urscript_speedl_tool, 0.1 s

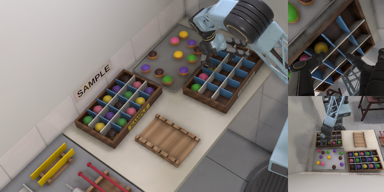R 174 1427 1341, 31 95 5, 94 -31 14, 62, tips 0 -44 176, 30 124 157, 0 42 178, -30 122 159. Base. Camera 1508, -10 77 63, 99 13 0

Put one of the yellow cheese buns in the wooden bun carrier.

speedl(in_tool([0.023, -0.003, 0.005, 0.00, 0.00, 0.00]), a=5)
rq_move(147)
set_thumb([0.000, 0.000, 0.000])
set_index([0.000, 0.000, 0.000])
set_middle([0.000, 0.000, 0.000])
set_ring([0.000, 0.000, 0.000])
set_base([0.000, 0.000, 0.00])
